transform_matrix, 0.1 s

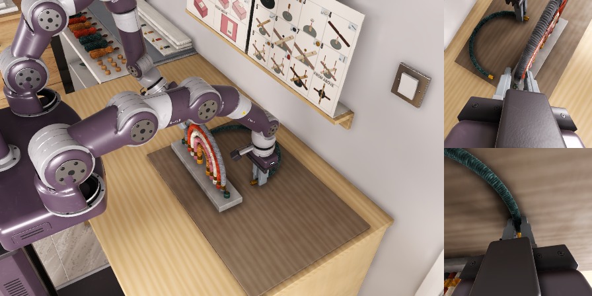R 596 -147 22, 1 1 -100, 4 -100 -1, 15. L 456 80 152, 39 -50 -77, -90 -38 -20, 30. Base. Camera 36 -864 973, 37 64 -67, 86 -50 0
right matrix: 0.999 0.040 0.005 0.596 0.040 -0.999 0.006 -0.147 0.005 -0.006 -1.000 0.022; gripper: 0.015
left matrix: 0.194 -0.901 0.389 0.456 -0.775 -0.384 -0.503 0.080 0.602 -0.204 -0.772 0.152; gripper: 0.030
base: 0.000 0.000 0.000

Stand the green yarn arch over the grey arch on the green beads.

right matrix: 0.999 0.039 0.006 0.596 0.039 -0.999 0.006 -0.147 0.006 -0.006 -1.000 0.026; gripper: 0.000
left matrix: 0.195 -0.901 0.388 0.455 -0.775 -0.384 -0.502 0.081 0.601 -0.202 -0.773 0.156
